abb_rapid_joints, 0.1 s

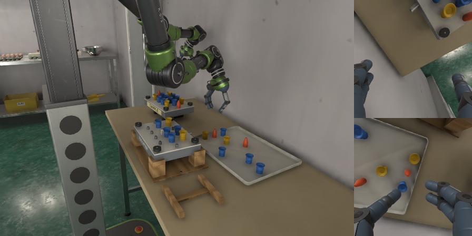R joints -29 13 85 -35 -101 -88, 511 -42 160, -3 9 -100, -35 93 10, 40, tips 0 -29 145, 12 28 147, -12 28 146. L joints 16 48 41 -35 -110 -62, 648 450 240, 0 0 -100, -77 64 0, 126, tips 0 75 145, 12 -74 147, -12 -74 147. Torso joints 843. Base. Camera -156 -851 535, 46 80 -38, 87 -49 1
T_ROB_R: MoveAbsJ [-28.6,13.2,85.1,-34.9,-101.2,-88.0], vmax, fine, tool0;
T_ROB_R: g_MoveTo 39.6;
T_ROB_R: Set_thumb [0.0,-28.6,145.2];
T_ROB_R: Set_index [11.5,28.2,146.5];
T_ROB_R: Set_middle [-11.5,28.0,146.4];
T_ROB_L: MoveAbsJ [16.4,47.9,40.6,-34.9,-109.6,-61.9], vmax, fine, tool0;
T_ROB_L: g_MoveTo 126.1;
T_ROB_L: Set_thumb [0.0,75.2,145.4];
T_ROB_L: Set_index [11.5,-74.1,146.5];
T_ROB_L: Set_middle [-11.5,-74.1,146.5];
Set_torso [842.8];
Set_base [0.0,0.0,0.0];

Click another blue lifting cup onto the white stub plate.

T_ROB_R: MoveAbsJ [-25.0,22.7,62.5,-32.8,-98.2,-68.7], vmax, fine, tool0;
T_ROB_R: g_MoveTo 40.2;
T_ROB_R: Set_thumb [0.0,-28.0,144.6];
T_ROB_R: Set_index [11.5,28.3,146.6];
T_ROB_R: Set_middle [-11.5,28.7,146.4];
T_ROB_L: MoveAbsJ [16.4,47.8,40.8,-34.9,-109.7,-62.0], vmax, fine, tool0;
Set_base [0.1,0.1,0.0];
